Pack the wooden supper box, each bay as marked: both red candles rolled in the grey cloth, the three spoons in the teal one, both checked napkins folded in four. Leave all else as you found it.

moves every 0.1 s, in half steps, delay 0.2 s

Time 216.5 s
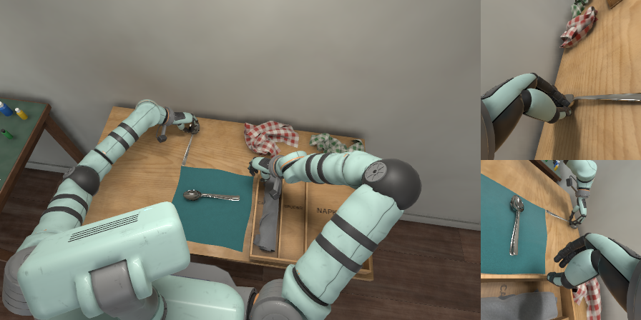C561 R522717357500600500426500567020t513523604i517556606m503555605e569616306 L462738412512599507413514452001t512467604i517456604m503449605e399693337

L500478496
L501470492
L499466486
L499468484
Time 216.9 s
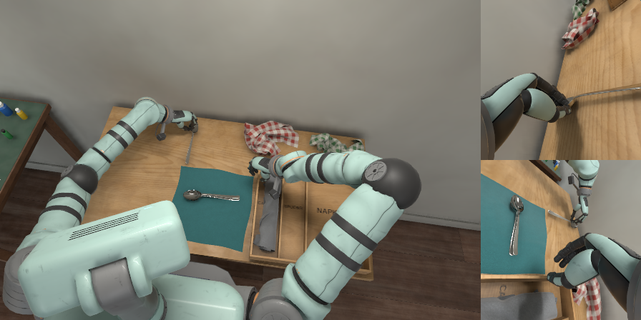C561 R522716357500600500426500567020t513523604i517556606m503555605e569616306 L462735412512599506413513452000t513465604i517456604m503451604e397692338

L501472484
L501482490
hold
Lt501487495i500509496m500503499
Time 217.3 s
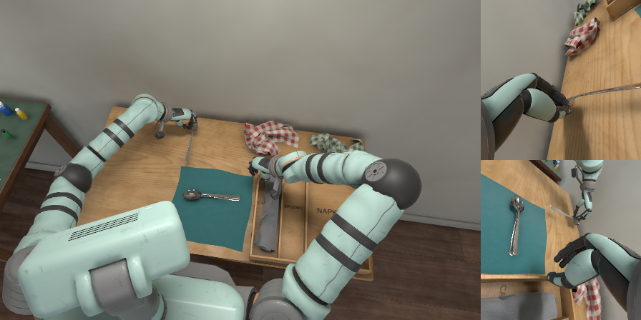C561 R522716357500600500426500567020t513523604i517556606m503555605e569616306 L462729410512599507413513452000t513465604i517456604m503451604e394691337

hold
L498496496500498500500
L499494488500490500500
L500494478500480500500
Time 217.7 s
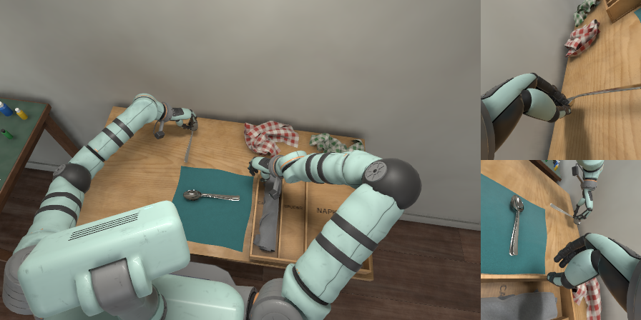C561 R522717357500600500426500567020t513523604i517556606m503555605e569616306 L462729410512599506413513452000t513465604i518456604m503451605e394691338

L501492468500474500500
L503492462500474500500
L502494458500474500500
L502492456500474500500
